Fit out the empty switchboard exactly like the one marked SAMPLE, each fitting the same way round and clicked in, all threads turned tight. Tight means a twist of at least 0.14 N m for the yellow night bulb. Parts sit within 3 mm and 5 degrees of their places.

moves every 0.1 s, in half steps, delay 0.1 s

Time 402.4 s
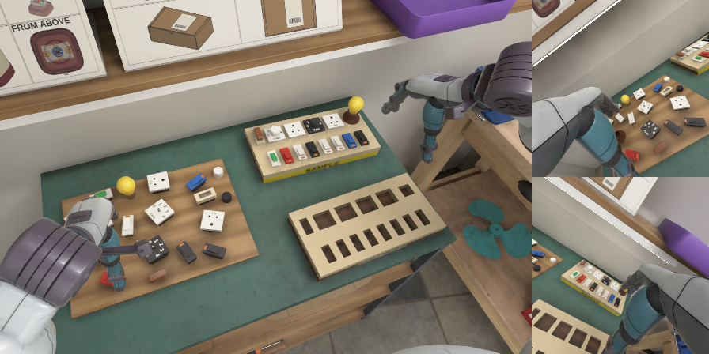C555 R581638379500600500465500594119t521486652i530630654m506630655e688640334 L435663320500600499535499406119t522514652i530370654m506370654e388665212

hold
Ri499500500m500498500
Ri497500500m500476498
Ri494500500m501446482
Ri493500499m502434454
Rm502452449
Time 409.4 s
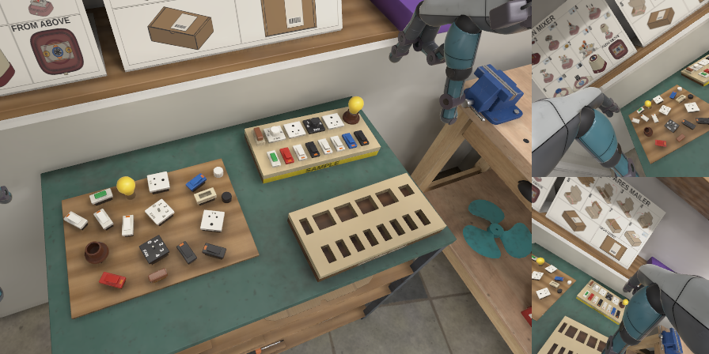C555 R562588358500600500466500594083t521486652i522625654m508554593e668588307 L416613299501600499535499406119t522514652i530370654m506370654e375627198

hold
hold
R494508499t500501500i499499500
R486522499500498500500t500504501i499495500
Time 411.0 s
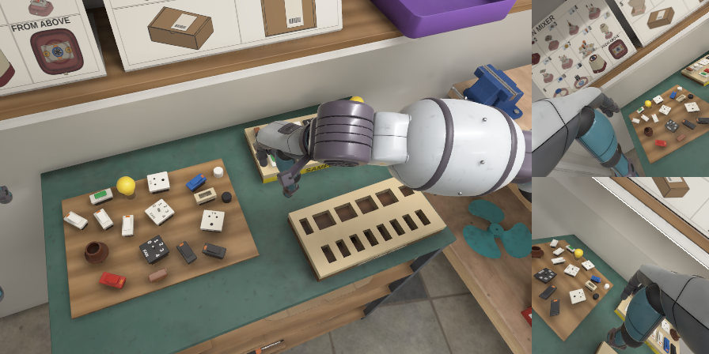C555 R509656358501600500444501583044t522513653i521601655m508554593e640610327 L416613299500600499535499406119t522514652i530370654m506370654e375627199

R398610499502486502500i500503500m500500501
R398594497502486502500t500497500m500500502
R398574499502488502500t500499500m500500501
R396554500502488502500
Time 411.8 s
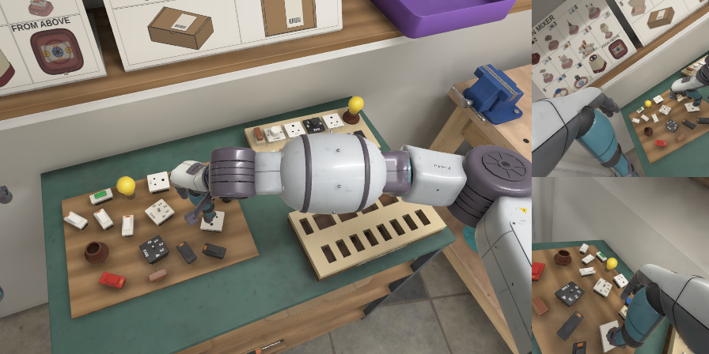C555 R465684357501600500428501569043t522515653i522601655m508554593e601627336 L416613299500600499535499406119t522514652i530370654m506370654e375627198

R398498501502488502500
R396498500502488502500
R396496500502486502500
R398496501502486502500
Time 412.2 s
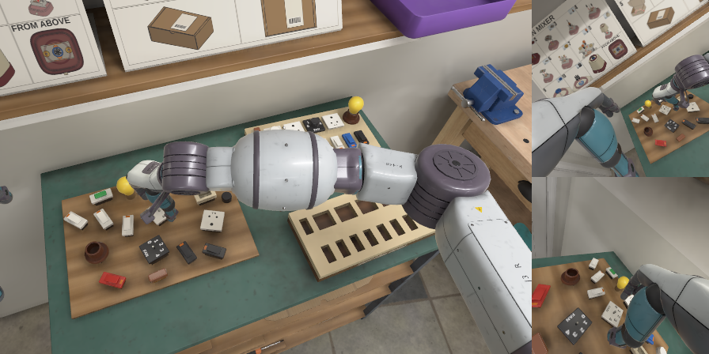C555 R443685357501600500421501562043t522515653i522601655m508554593e581627336 L416613299500600499535499406119t522514652i530370654m506370654e375627198

R398496501502486502500
R398498501502486502500
R396498500502488502500
R396498500502488502500
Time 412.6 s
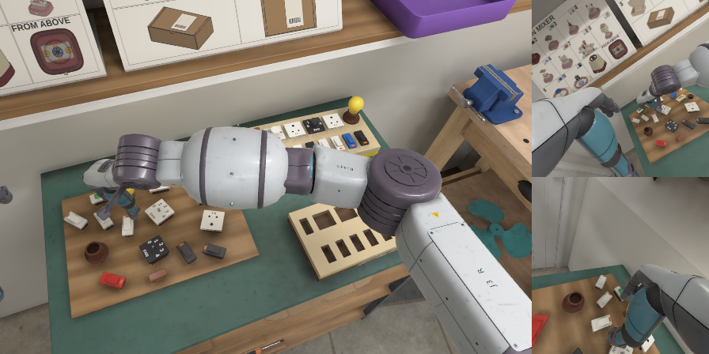C555 R421685357501600500415501553043t522515653i522601655m508554593e560626332 L416613299500600499535499406119t522514652i530370654m506370654e375627198

R398502501502486502500
R401512501502486502500
R413524502502490502500
R430534502502492502500
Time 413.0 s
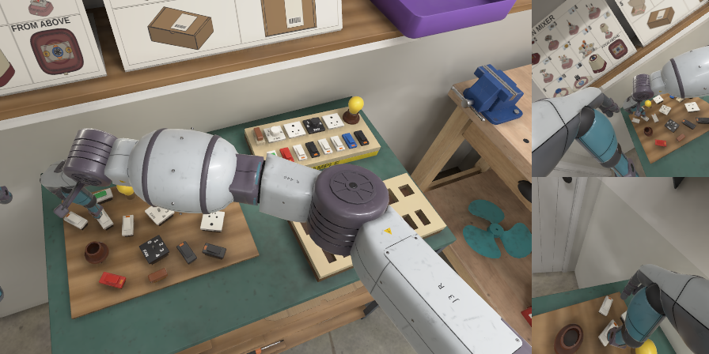C555 R400687356501600499410501544043t522515653i522601655m508554593e537627323 L416613299500600499535499406119t522514652i530370654m506370654e375627198

R456538502
R478538502504498502500
R493528505
R500518502
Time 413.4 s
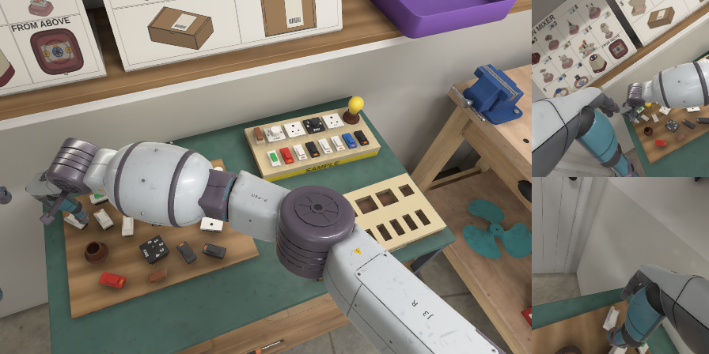C555 R391695357501600500409500541043t522515653i522601655m508554593e524630315 L415613299500600499535499406119t522514652i530370654m506370654e375627198

R502508502
R500504502500500500500
R500502502
hold
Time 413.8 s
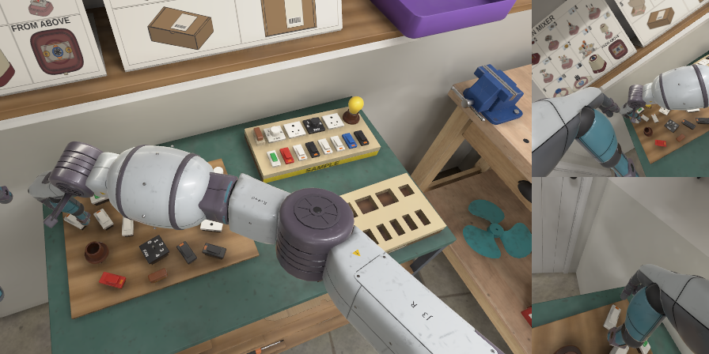C555 R391697357500600500409500541043t522515653i522601655m508554593e524632314 L416613299500600499535499406119t522514652i530370654m506370654e375627198

hold
hold
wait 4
R502490498
R507480495
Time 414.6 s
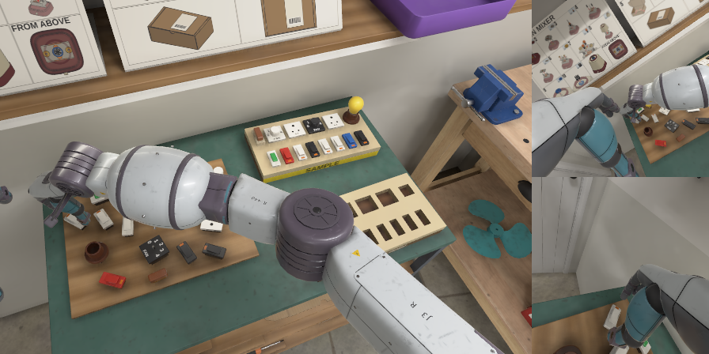C555 R391697357500600500409500541043t522515653i522601655m508554593e524632314 L416613299501600499535499406119t522514652i530370654m506370654e375627198

R518472484496496502500e530476525
R531474467492494503500e551474537
R549480448488492505500
R565492428484488505500
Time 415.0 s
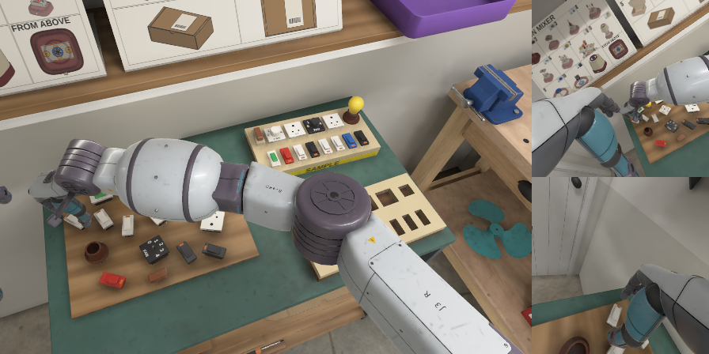C555 R396691352498600498408500539043t522515653i522601655m508554593e530628319 L415613299501600499535499406119t522514652i530370654m506370654e375627198

R576498417481486506500
R580502413479486506500
R578510415480486504500
R572516420482486502500
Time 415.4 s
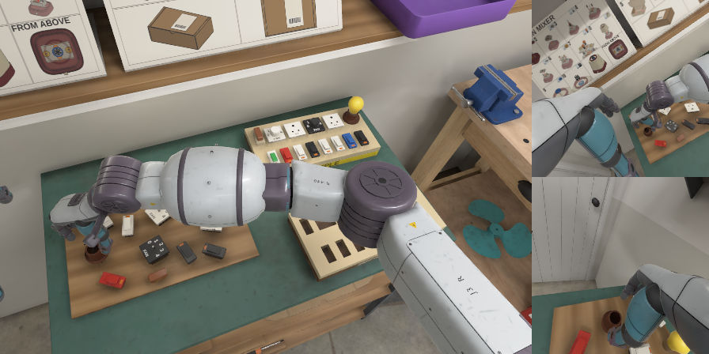C555 R412691334494599486405499530043t522515653i522601655m508554593e551631329 L416613299501600499535499406119t522514652i530370654m506370654e375627198

R556522435484488503500
R538524455486492501500
R520522476
R507514489496498500500
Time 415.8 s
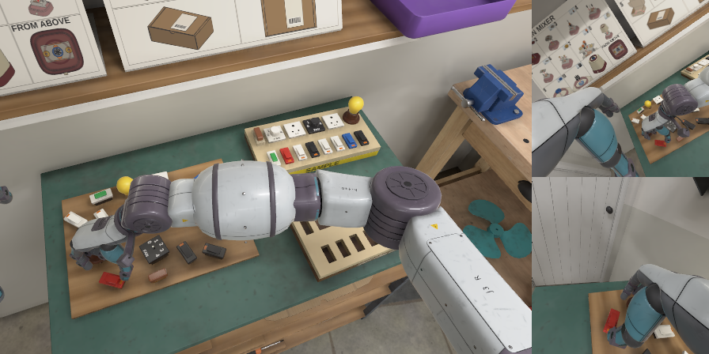C555 R423695321494597476403500524043t522515653i522601655m508554593e564637331 L416613299501600499535499406119t522514652i530370654m506370654e375627198

R502508496498498500500
hold
R500502500
hold
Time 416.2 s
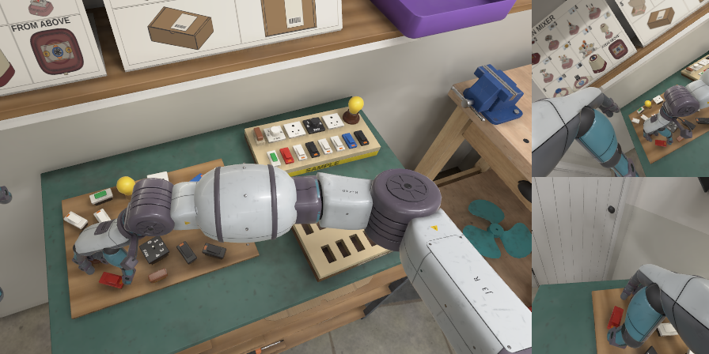C555 R423697320494597475403500523043t522515653i522601655m508554593e565639331 L416613299501600499535499406119t522514652i530370654m506370654e375627198

hold
hold
R500516500
R500530502
R500540502498500500500
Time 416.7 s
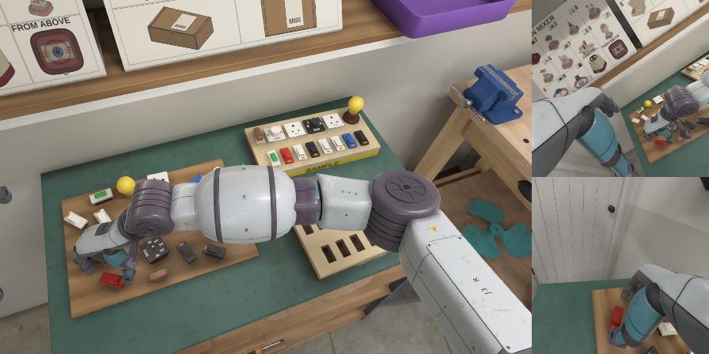C555 R423698320494597475403500523043t522515653i522601655m508554593e565639331 L416613299500600499535499406119t522514652i530370654m506370654e375627198

R498538502
R498530500
R500518498
R500508500
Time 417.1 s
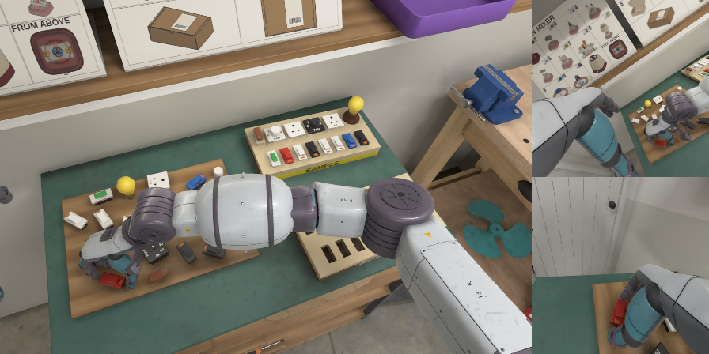C555 R423706321494596474403500523043t522515653i522601655m508554593e565644329 L416613299500600499535499406119t522514652i530370654m506370654e375627198

hold
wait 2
R500502500
R500504500
R500506500
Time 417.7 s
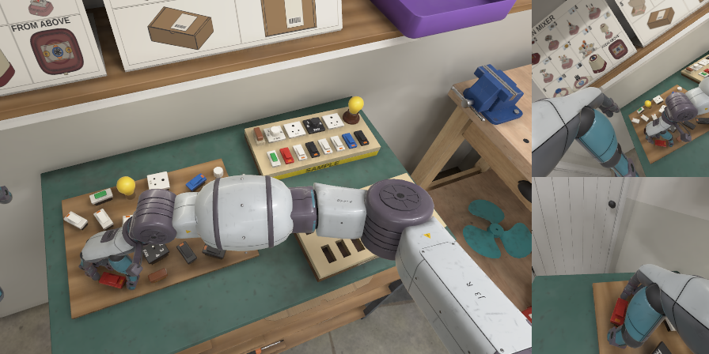C555 R423707321494596474403500523043t522515653i522601655m508554593e565644329 L416613299501600499535499406119t522514652i530370654m506370654e375627198

R500506500
R500500500
hold
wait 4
R502490500t500502500i500499500
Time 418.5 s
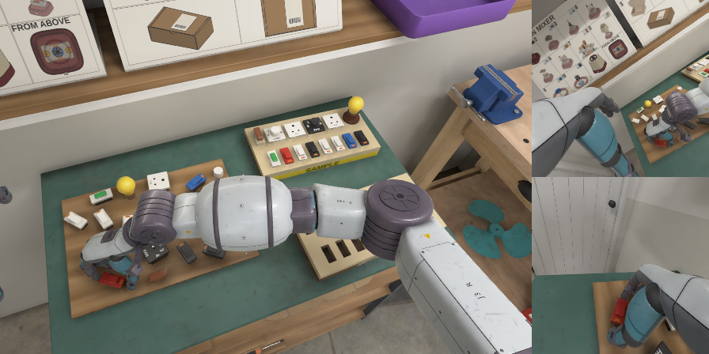C555 R423707321494596474403500523043t522515653i522601655m508554593e564645329 L416613299500600499535499406119t522514652i530370654m506370654e375627198

R504484498500500498500t500505500i500495500
R502486498t500508500i500492500
Rt500510500i500490500
R500500500t500507499m500500499
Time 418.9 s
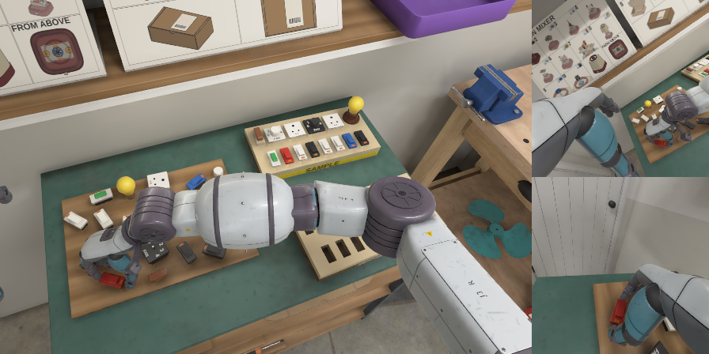C555 R423705320495597475403501523034t522521653i522595655m508554593e565643329 L416613299500600499535499406119t522514652i530370654m506370654e375627198

R500498502t501516497i502484497m500500496
R502488502t502527494i504474494
R508474501500502500500t502528493i504472493m500500496
R530456505500506500500t502531493i504470493m500500496
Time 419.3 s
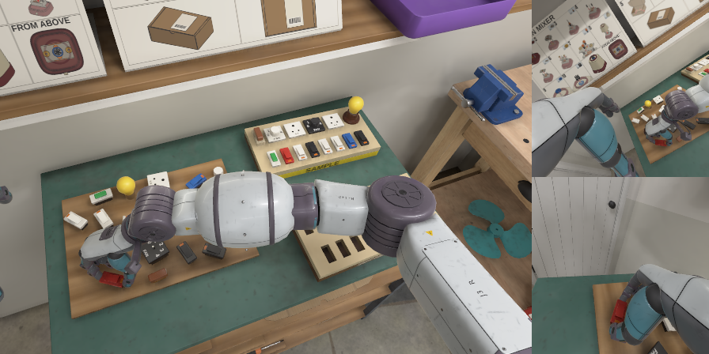C555 R423703321495597474403501523029t521524653i522592654m508554589e565642330 L416613299501600499535499406119t522514652i530370654m506370654e375627198

R553442509500510500500m500500496
R583438514500516500500t503529493m500500496
R609446516498522500500t503527494i504473494m500500496
R623466519498524500500t502524495i503476495m500500496
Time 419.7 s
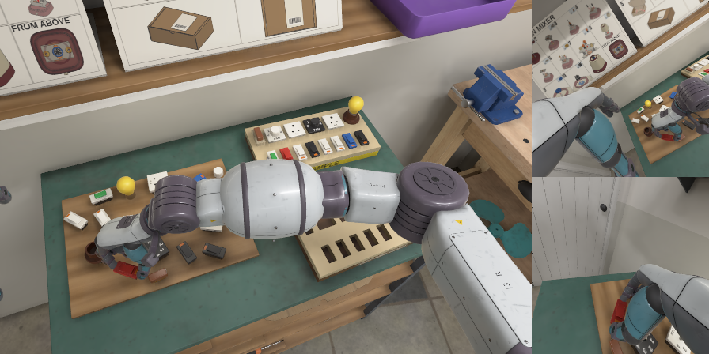C555 R434693322493597476405501530028t521525653i522592655m508555585e577636333 L415613299501600499535499406119t522514652i530370654m506370654e375627198

R627484520498524500500t502521496i503478496m500500496
R629496520498524500500t502520496i503480496
R629500520498526498500t502519496i503481496m500501498
R629500520500526498500t501518497m500501498
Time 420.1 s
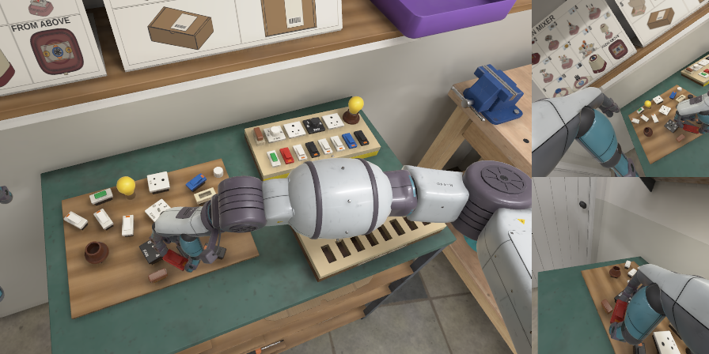C555 R464688327487597477413500550029t522524653i522593655m508555580e605634334 L416613299501600500535499406119t522514652i530370654m506370654e375627198

R629502518500524498500i502482497
R629502518498524498500i502481496e624486463
R629502520498526498500t501520496i502481496e622482457
R629502520498526498500e619484449
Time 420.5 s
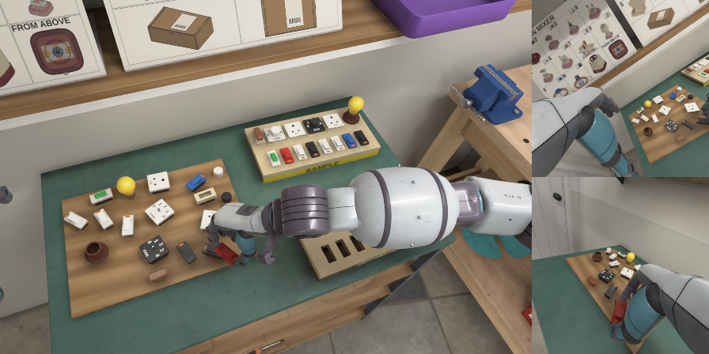C555 R491688331483597480424500565030t522524653i522592654m508556578e633633327 L416613299501600500535499406119t522514652i530370654m506370654e375627198

R629502520498524498500e618484441
R629500520500524498500t502521496i503480496e614478434
R629502520500526498500e609472430
R629502520500526498500
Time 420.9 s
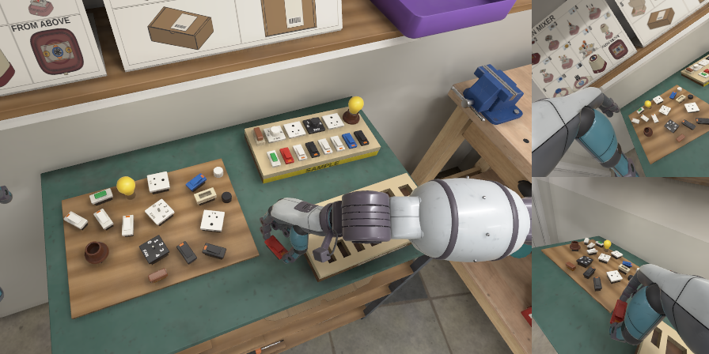C555 R515688335480597484436500577030t522524653i522592654m508556578e658630315 L416613299501600500535499406119t522514652i530370654m506370654e375627198

R627502520498526500500
R623508517498524500500
R617514517500522498500
R593522513500518498500
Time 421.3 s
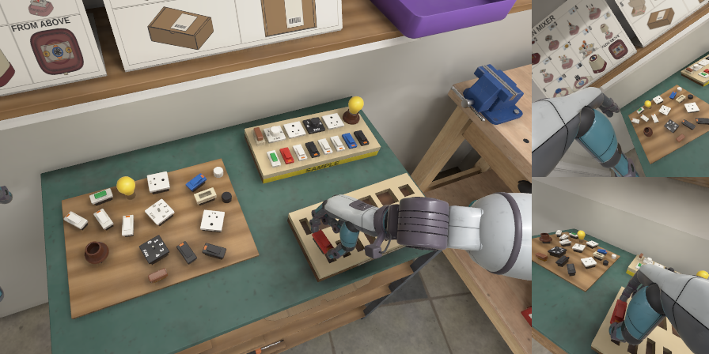C555 R542688339477596487452500588030t522524653i522592654m508556578e680624297 L416613299501600500535499406119t522514652i530370654m506370654e375627198

R565524510500514500500
R537522507
R516516503500504498500
R502510502
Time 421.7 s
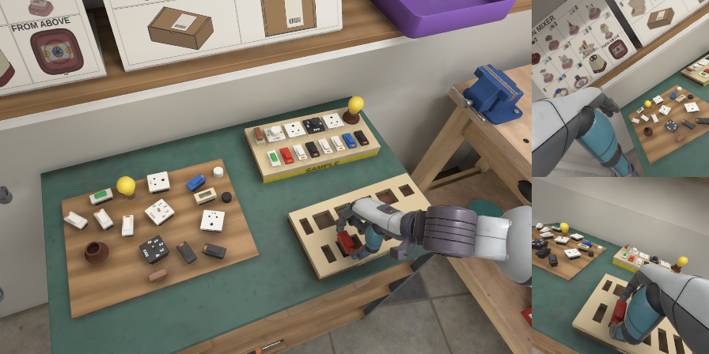C555 R558693341476597490461500592030t522524653i522592654m508556578e689620286 L416613299501600499535499406119t522514652i530370654m506370654e375627198

hold
hold
hold
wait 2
R500500498
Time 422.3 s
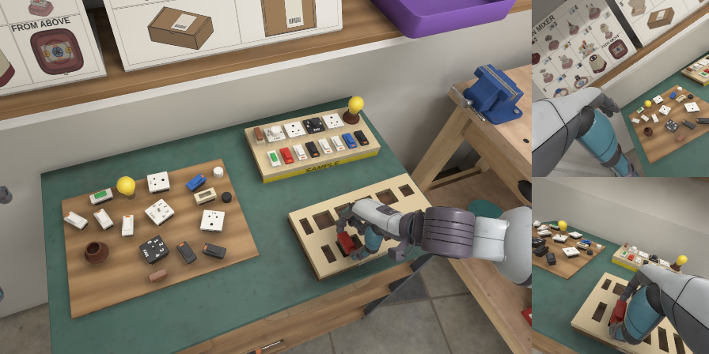C555 R558694341476597490462500593030t522524653i522592654m508556578e689621286 L416613299500600499535499406119t522514652i530370654m506370654e375627198

hold
hold
hold
R500502500491500509500
R502504500478500526500
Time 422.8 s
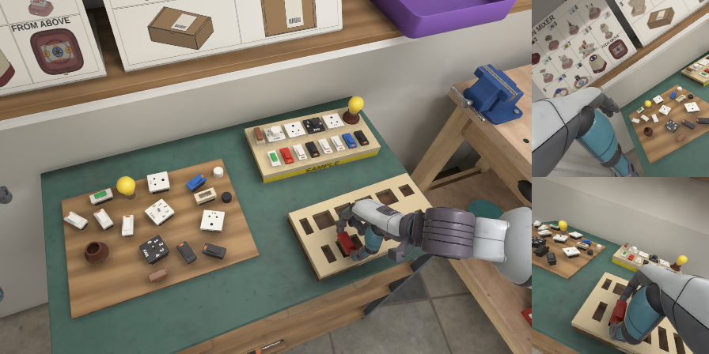C555 R558694341476597490462500593030t522524653i522592654m508556578e689621286 L416613299500600499535499406119t522514652i530370654m506370654e375627198

R506506501475502532500
R510508505480502524500
R506508505489502513500
R502508504495500506500
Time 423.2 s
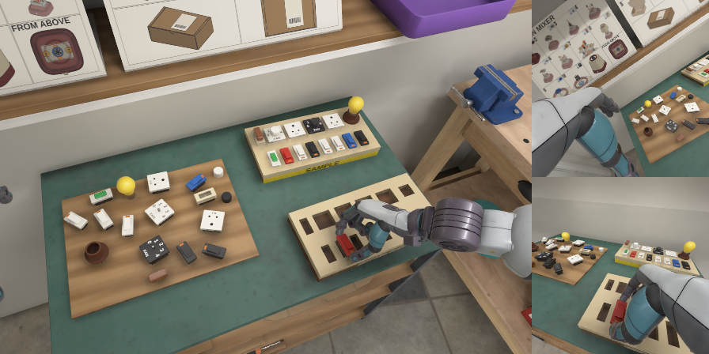C555 R558695341460589477462507592030t522524653i522592654m508556578e692619282 L416613299501600499535499406119t522514652i530370654m506370654e375627198

R502508504
R503506508
R503504508
R503502506
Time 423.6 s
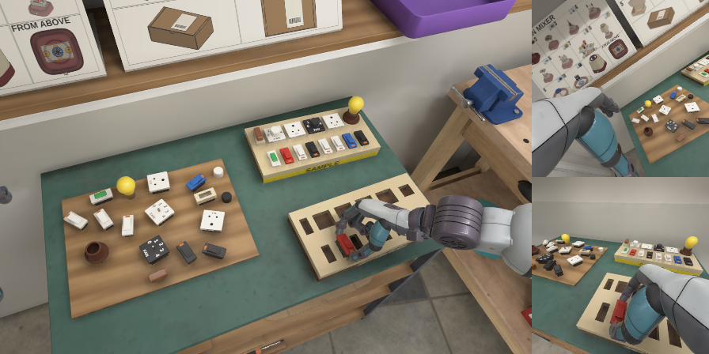C555 R559697342458587475462508592030t522524653i522592654m508556578e692620282 L416613299501600499535499406119t522514652i530370654m506370654e375627198

R500504500505500494500
R494504495516500483500
R491506491520500480500
R491506491518502482500e488504517
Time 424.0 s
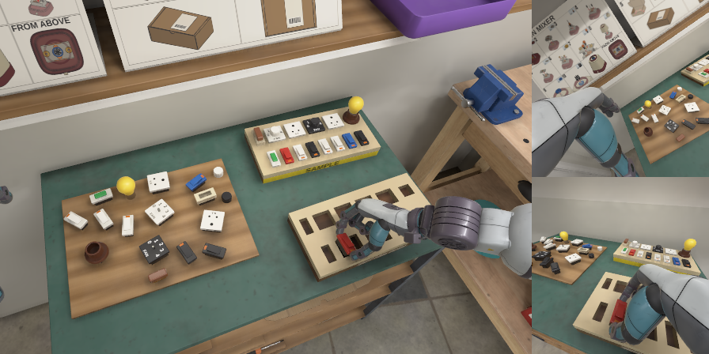C555 R559697342463590479462506592030t522524653i522592654m508556578e691620283 L416613299500600499535499406119t522514652i530370654m506370654e375627198

R493508493513502485500
R494508495507500491500
R496510496
hold
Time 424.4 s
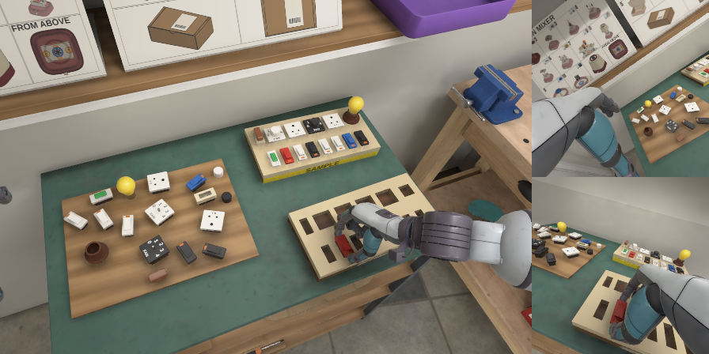C555 R558698341472595489463500593030t522524653i522592654m508556578e689621286 L416613299500600499535499406119t522514652i530370654m506370654e375627198

hold
hold
Rt501510499i501490499
R498502498t500499500i500500501
Ri500501500
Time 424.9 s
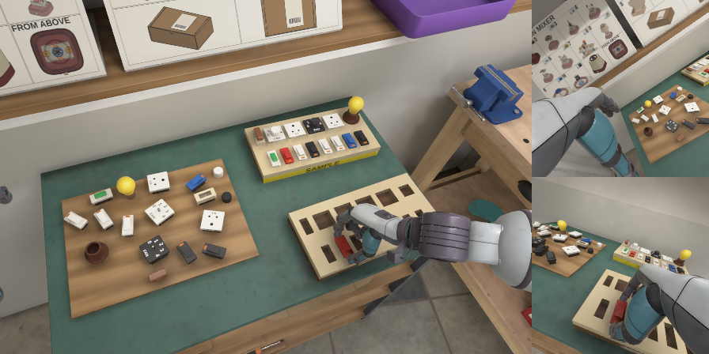C555 R558699341473595488463501593030t522524653i522592654m508556578e689622286 L416613299500600499535499406119t522514652i530370654m506370654e375627198

R500500500t500499500
R500500500t500499500i500500499
R500496500t500498500i500501500
R500482500t500494500i500505500m500500502
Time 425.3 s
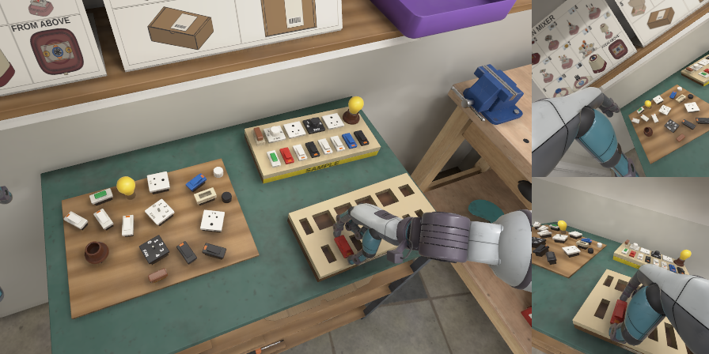C555 R558699341473595488463501593033t522522653i522595655m508556578e689622286 L416613299500600499535499406119t522514652i530370654m506370654e375627198

R500468500t500491500i500509500m500499507
R502464496502496498500t500492500i500508500
R507472491505490492500i500504500m500500507
R518484474512470477500m500500507
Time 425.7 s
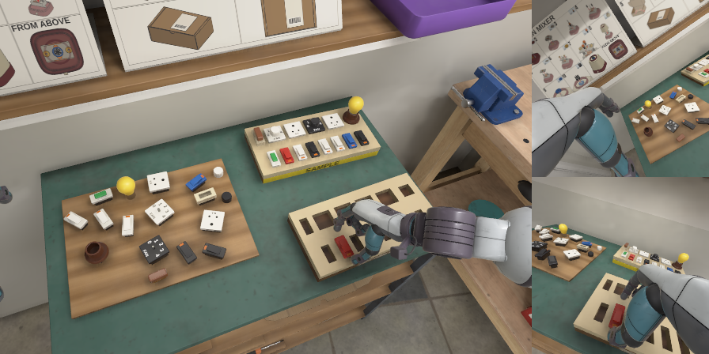C555 R558694341473596489463500593042t521515653i522601655m508555583e690620285 L416613299500600499535499406119t522514652i530370654m506370654e375627198

R530494457519452466500m500500507
R530502459521454468500
R523510470516468477500
R511516485507484489500
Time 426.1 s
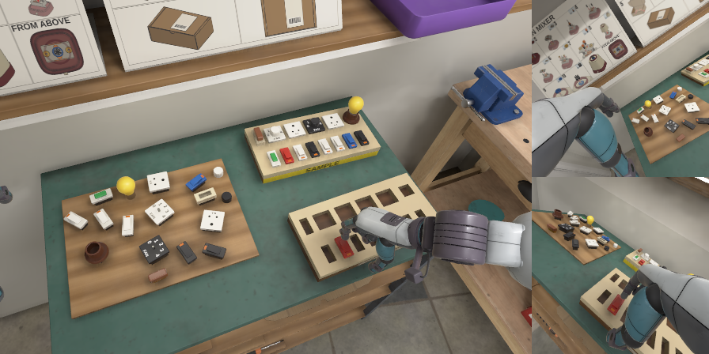C555 R564692334495600497438499579047t522512653i522603655m508554592e692618282 L416613299501600499535499406119t522514652i530370654m506370654e375627198

R504520496
R500524500
R500526500
R502530498
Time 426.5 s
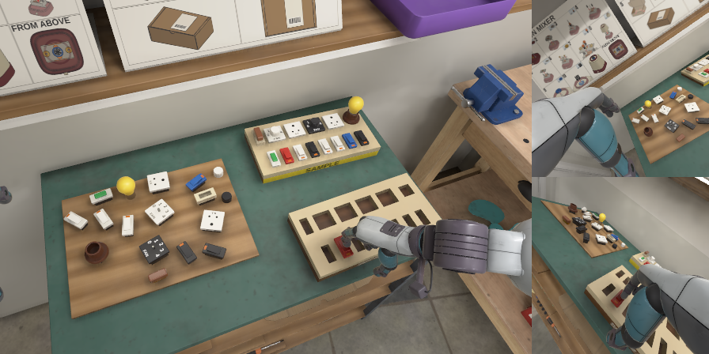C555 R565694332499600501433499574047t522512653i521603654m508555592e692618282 L416613299501600499535499406119t522514652i530370654m506370654e375627198

R504532500
R502530500
hold
Ri502499501
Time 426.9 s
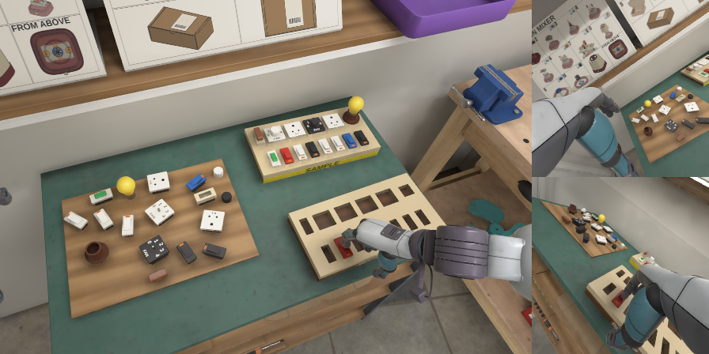C555 R565696332497600502433496574047t522512653i520604654m508555592e693618281 L416613299500600499535499406119t522514652i530370654m506370654e375627198

hold
Rt500499500i502501502
R500514500t500496500i502505502
R500506500t500492500i503509501
R496496502t500492500i503512500
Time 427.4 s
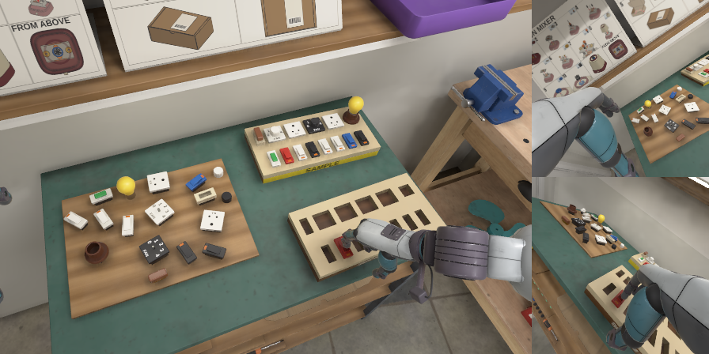C555 R565696332497600503433496574047t521512653i520604655m508555592e693618281 L416613299500600499535499406119t522514652i530370654m506370654e375627198

R488484503i502511499
R465470505i500504499
R438466502i499499500e456510560
R405476503i498497500e426524590
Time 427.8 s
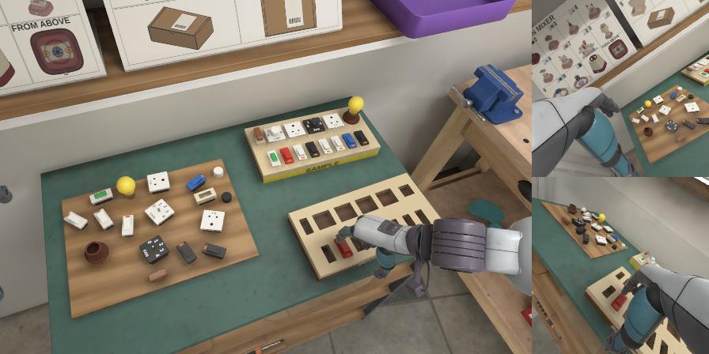C555 R562693332499600500433500574062t521503653i523617655m508555592e690619284 L416613299500600499535499406119t522514652i530370654m506370654e375627198

R381492507500502498500e404538608
R367500508e383544612
R363500507500504500500e374542605
R363498505e367538592
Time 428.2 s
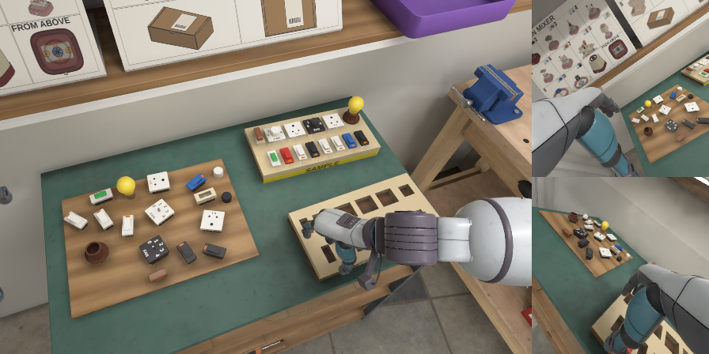C555 R543690333500600500434500575061t521503653i521614655m508555592e671626305 L416613299500600499535499406119t522514652i530370654m506370654e375627198

R363502504500502500500e362534582
R363500504502502500500e359528571
R363502504502502500500
R363500505502502500500
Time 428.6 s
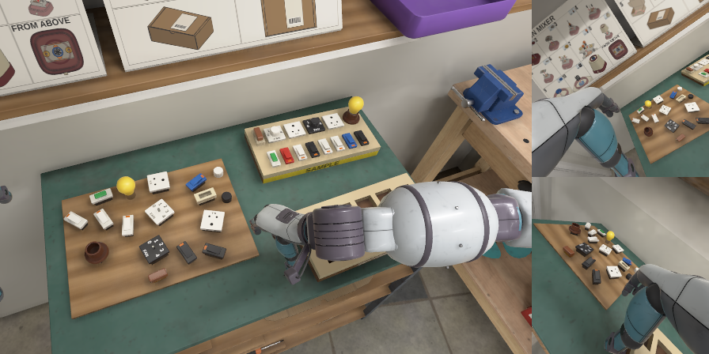C555 R510690335501600499435501576061t521503653i521614655m508555592e642633324 L416612299500600499535499406119t522514652i530370654m506370654e375627198

R365500508502502500500
R369506506
R375512505502502502500
R395520504502502502500
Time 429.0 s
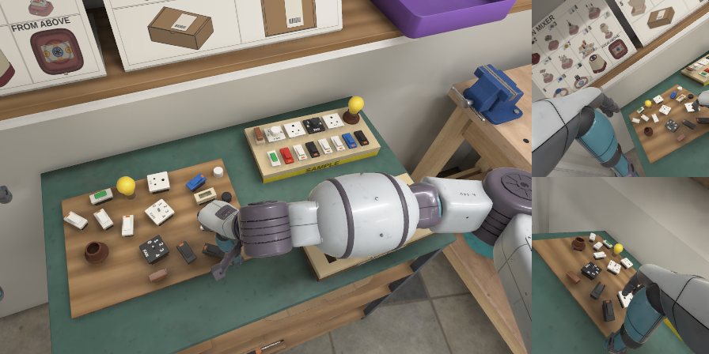C555 R480690336501600499436502577061t521503653i521614655m508555592e611637332 L416613299500600499535499406119t522514652i530370654m506370654e375627198

R423526505
R457524504502502502500
R486518503
R500512500
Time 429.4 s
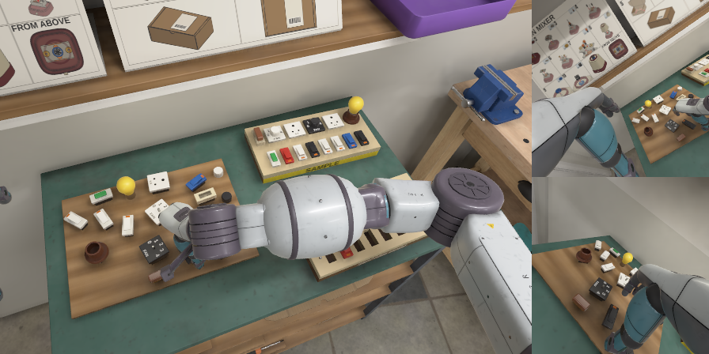C555 R463694337501600499438502578061t521503653i521614655m508555592e593640333 L415613299500600499535499406119t522514652i530370654m506370654e375627198

R502506500
hold
hold
Re500492502
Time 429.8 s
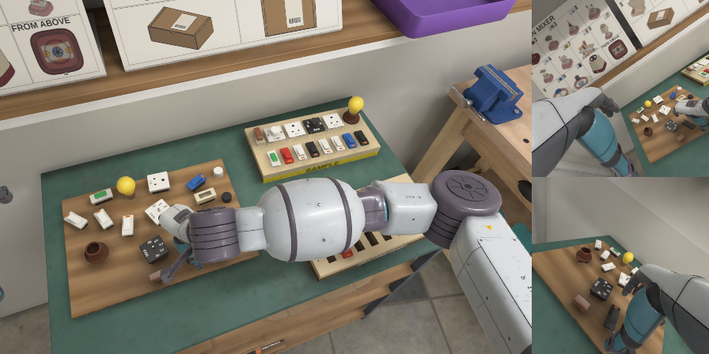C555 R463696337500600499438501578061t521503653i521614655m508555592e593641333 L416613299500600499535499406119t522514652i530370654m506370654e375627198

Re497468510
Re495442516
Re493432515
Re491428513
